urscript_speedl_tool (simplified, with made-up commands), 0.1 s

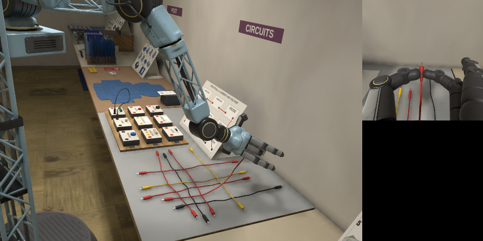R 352 537 1041, 86 40 31, 35 -3 -94, 4, tips 0 -17 158, 30 101 174, 0 11 161, -30 96 175. Base. Camera 712, 3 39 92, 100 -8 0

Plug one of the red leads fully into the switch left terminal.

speedl(in_tool([0.163, -0.001, -0.220, 0.13, 0.48, 0.04]), a=5)
rq_move(255)
set_thumb([0.000, 0.000, 0.000])
set_index([0.000, -0.014, 0.000])
set_middle([0.000, 0.000, 0.000])
set_ring([0.000, -0.013, 0.010])
set_base([0.000, 0.000, 0.00])
